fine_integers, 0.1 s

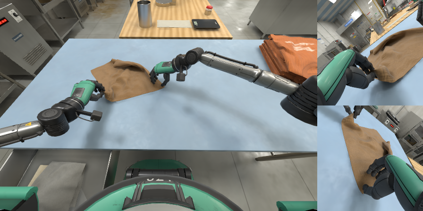R 542 0 818, 6 16 -99, 34 92 17, 30, tips 15 25 124, 21 70 125, 4 71 125, -13 68 122, -28 70 109. L 458 261 845, 53 -3 -85, -85 3 -53, 0, tips 16 -43 122, 21 -58 125, 4 -56 124, -13 -53 122, -27 -55 109. Base. Head 0 48. Camera 154 0 1227, 52 0 -85, 0 -100 0
54240,42,81848,5464,30546,2582,2983,1490,2537,12354,2128,6971,12487,375,7068,12494,-1283,6773,12179,-2798,6973,10941,45819,26104,84537,-18681,19513,-5725,0,1637,-4286,12164,2064,-5750,12512,378,-5635,12404,-1274,-5285,12178,-2727,-5495,10938,0,0,0,-4,8378

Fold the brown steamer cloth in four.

54217,32,81494,5502,30753,1447,2186,1590,3137,12254,2128,6649,12462,373,6862,12469,-1282,6647,12175,-2784,6855,10937,45851,26112,84518,-18684,19517,-5724,0,1641,-5180,11796,2002,-4931,12199,410,-5448,12296,-1275,-5279,12179,-2733,-5489,10939,8,0,1,-11,8374
